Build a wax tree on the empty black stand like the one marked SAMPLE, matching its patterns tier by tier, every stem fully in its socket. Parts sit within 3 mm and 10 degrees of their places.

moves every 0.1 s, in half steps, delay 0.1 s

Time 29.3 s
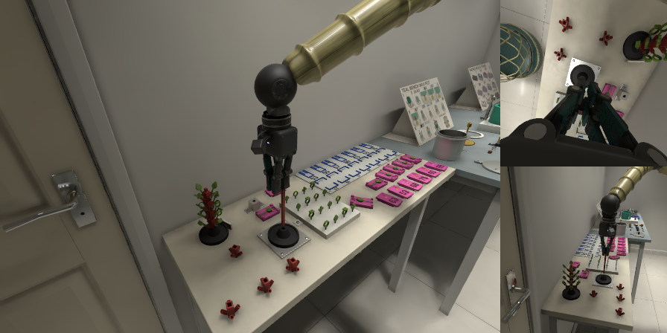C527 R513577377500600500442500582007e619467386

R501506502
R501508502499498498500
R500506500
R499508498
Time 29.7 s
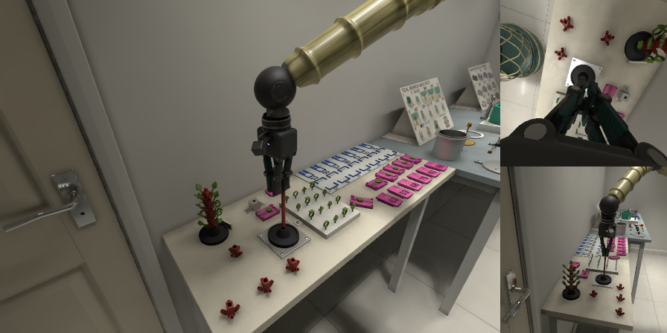C527 R513579377501600499441502581007e619468387

R500512500
R500512500
R502510499
hold
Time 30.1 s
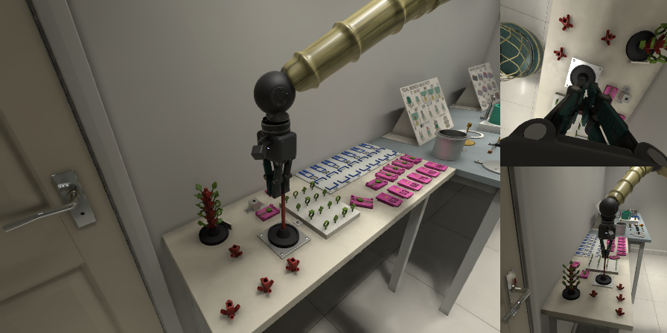C527 R513581377501600499441502581007e618469387

R502504499
R500504500
hold
hold
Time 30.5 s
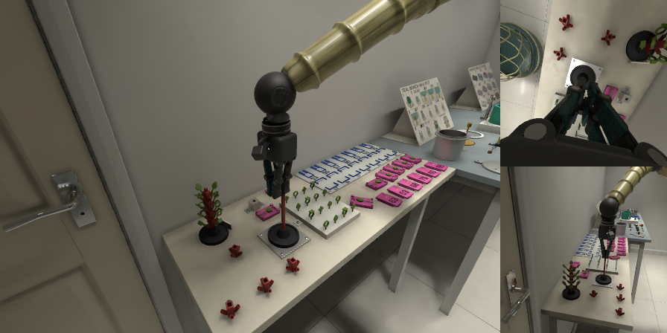C527 R513581377501600499441501581007e618469387

R500498500
R500494500
R499494498
Re503504505
R500500497
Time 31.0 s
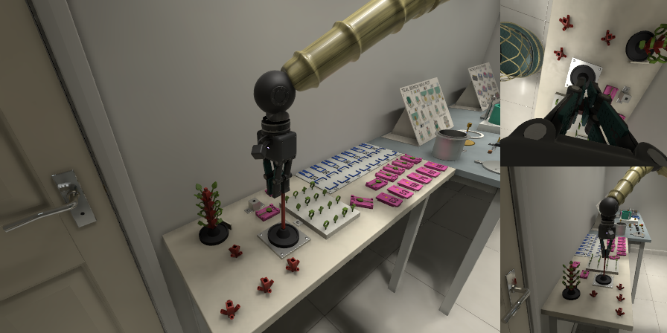C527 R513580377501600499441502581007e618469387

R500504500
R500508500
R499510498
R500510500
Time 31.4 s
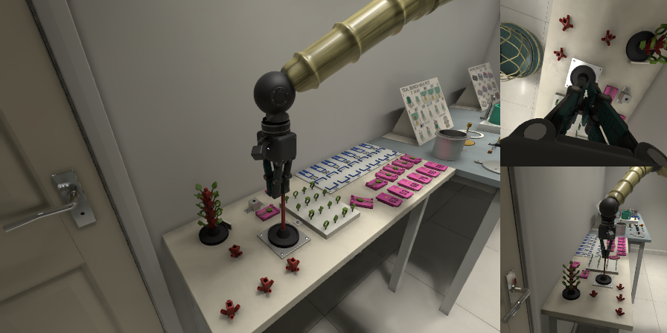C527 R513581377501600499441502581007e618470387

R500512500
R500506500
hold
hold
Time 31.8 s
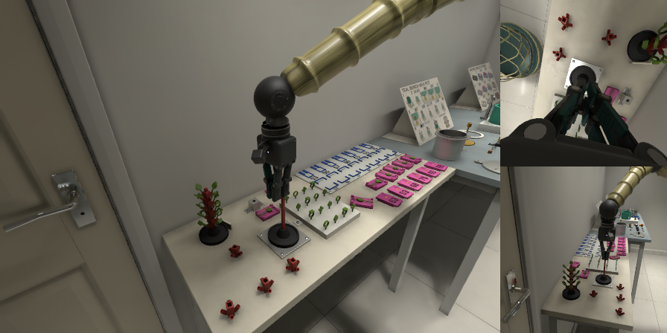C527 R513583377501600499441502581007e618471387

hold
hold
R500506500
R500514500
R500514500
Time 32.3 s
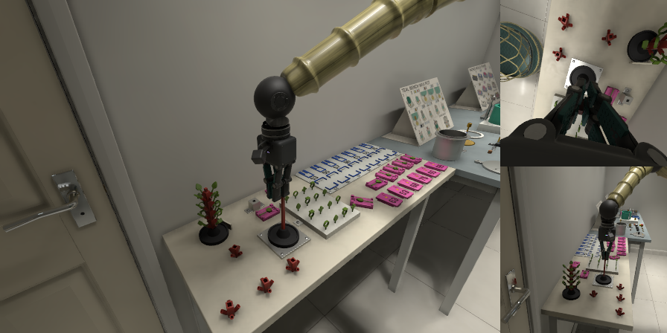C527 R513583377501600499441501581007e617471387

R500510500
R502506499
R502502499500500500523
hold
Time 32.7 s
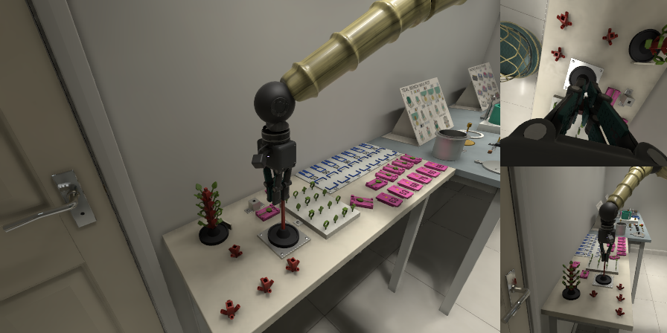C527 R513586377501600499441501581007e617472388

hold
hold
hold
R499496498
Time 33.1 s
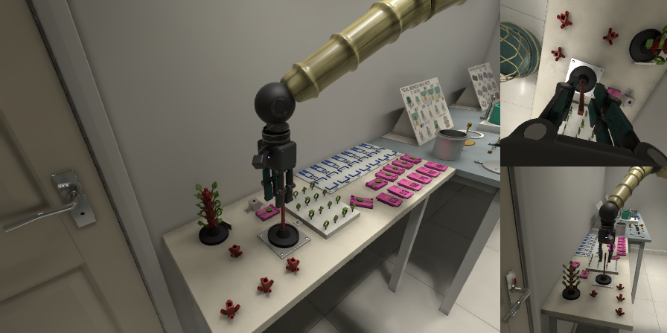C527 R513586377501600499441502581030e617472388

R499490498
R500476500
R499458498
R495444486500496503500e513478498
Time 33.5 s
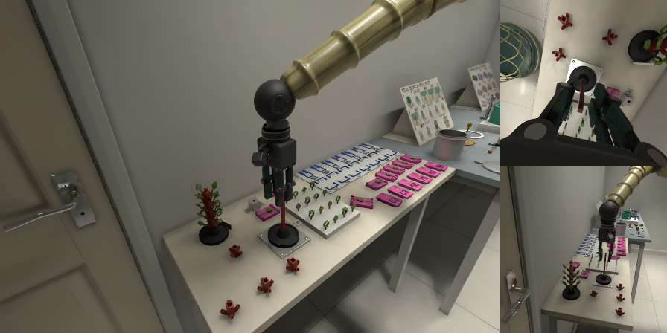C527 R513584377501600499441502581030e617471387

R489440468496488505500
R482462444488466511500
R474494423480440517500
R474528415474424519500e502588548
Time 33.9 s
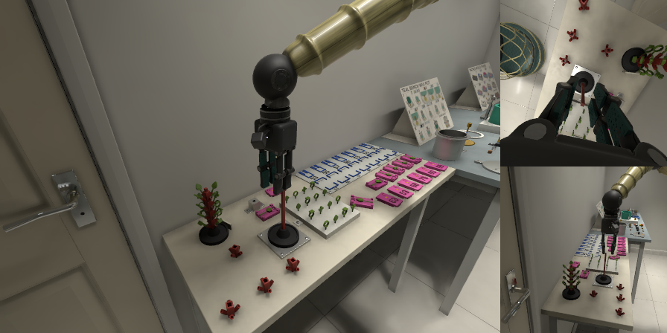C527 R510572370497600495431501573030e620467388

R476546421466416517500
R480558431462414512500
R482566434461414508500e460650519
R483574436460414502500e439658494
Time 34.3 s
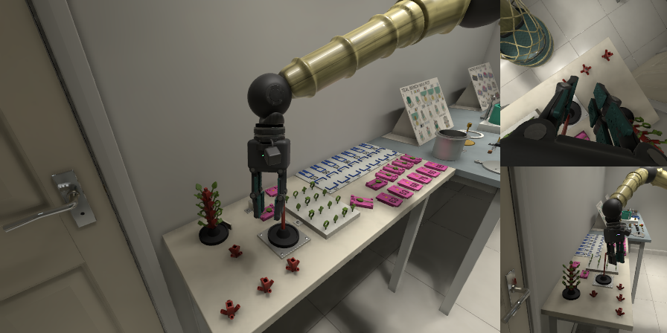C527 R504582352498594466401502511030e616498397

R486578443462420495500e424642466
R492580454471438494500e429612455
R494578465482460496500e446584460
R498566480492480499500
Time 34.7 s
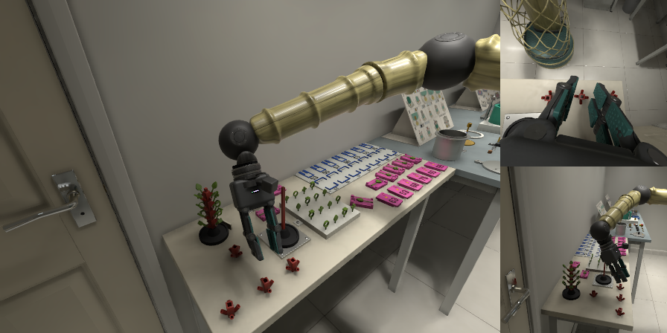C527 R502596342521584450407501463030e604519391

R500550493497494500500
R499530498
R500516497
hold
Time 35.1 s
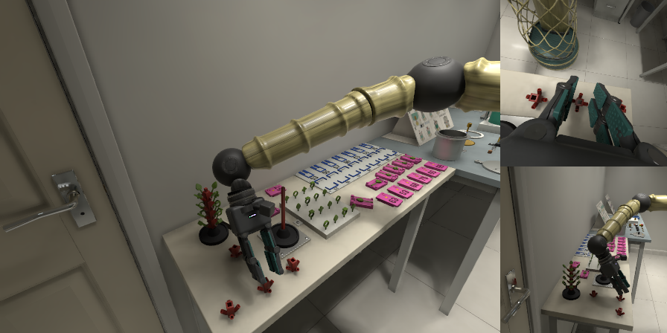C527 R501608339526582449411500454030e600528387

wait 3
R500500500
hold
hold
R500508500
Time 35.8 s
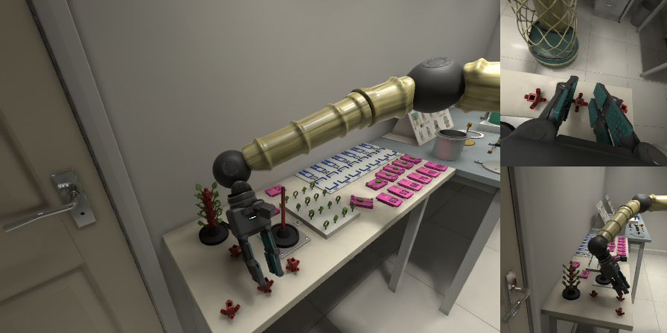C527 R501608339526582449411500455030e600528387

R500516500
R498522501
R498522501
R500518500
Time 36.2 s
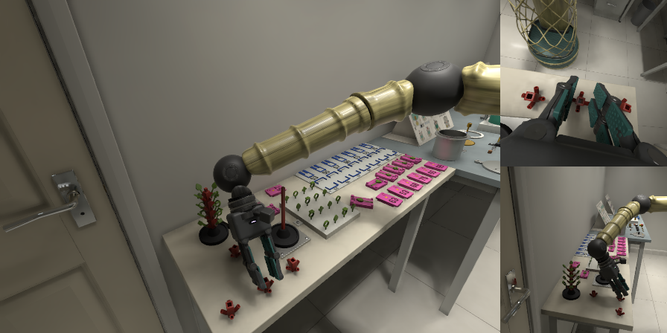C527 R501612339526582449411500455030e599530387

R500510500
R500506500
R500502497500498500470
hold
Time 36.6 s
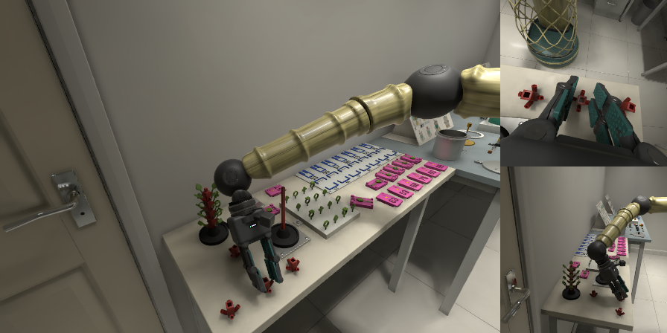C527 R501614340526582449411500454030e599531387

R500500500
hold
hold
R500496500
R500488500
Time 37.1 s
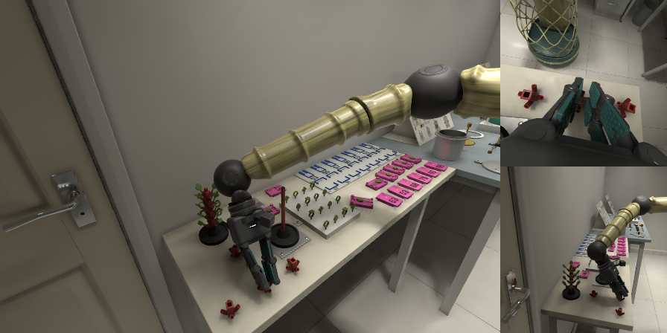C527 R501614340526582449411500454014e599531386

R500466500e503486505
R501444502500504500500e511470512
R504420512500514500500e527454527
R507402527500530500500e548444542
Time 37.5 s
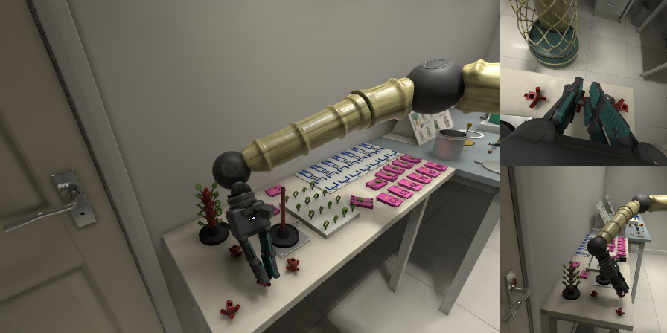C527 R501607340526582449411500455014e600527388

R510392542500556500500e581428562
R515388551500582500500e611420576
R516392557498592501500e625412571
R517396564498596501500e627402557
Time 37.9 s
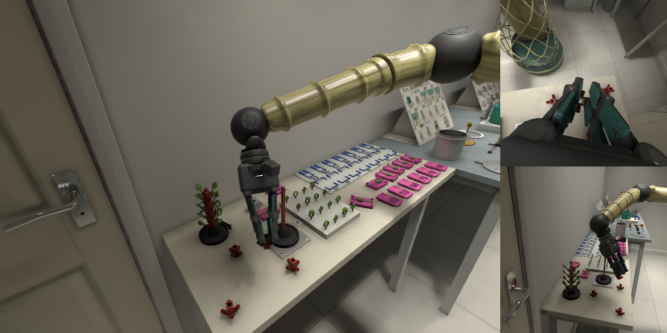C527 R503585348504583444400500494014e616512400

R520402576497598500500e624388539
R525414583498594501500e613382520
R529444592500578500500
R529474595500560500500
